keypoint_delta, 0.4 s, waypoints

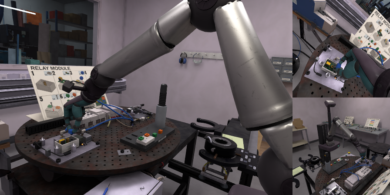R -244 261 592, -6 100 -4, -84 -3 55, 7, tips 16 31 124, 16 61 125, 7 45 63, -11 42 56, -22 42 51. Base. Camera 1237, 2 21 98, 100 -9 0

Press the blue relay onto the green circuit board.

R500510500494499503506499495t501509498i501490497m500500500r500500500l501500501
